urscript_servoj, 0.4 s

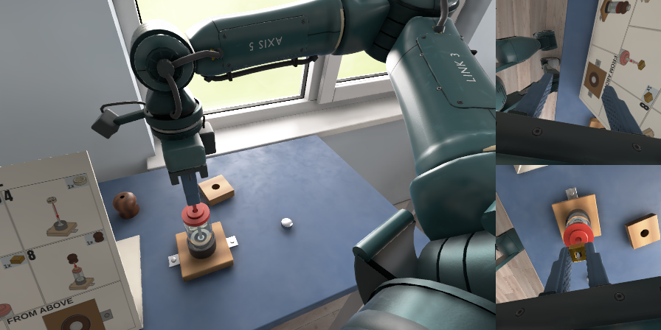R joints 116 40 -103 117 -71 85 -1, 377 -128 183, 1 0 -100, 97 -24 1, 19. L joints 130 45 -114 130 -64 77 -31, 317 150 183, -1 0 -100, 95 -30 -1, 66. Torso joints 409. Base. Head -35 40. Camera 99 -48 467, 63 -44 -64, -57 -82 0
servoj([2.0315, 0.6912, -1.7996, 2.0491, -1.2351, 1.4761, -0.0223]) # right
rq_move(211) # right
servoj([2.2650, 0.7770, -1.9842, 2.2718, -1.1241, 1.3526, -0.5329]) # left
rq_move(102) # left
set_torso([0.409])
set_base([0.000, 0.000, 0.0000])
set_head([-0.6046, 0.6947])

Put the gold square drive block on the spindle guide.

servoj([2.0127, 0.6917, -1.8113, 2.0592, -1.2601, 1.4585, -0.0144]) # right
rq_move(232) # right
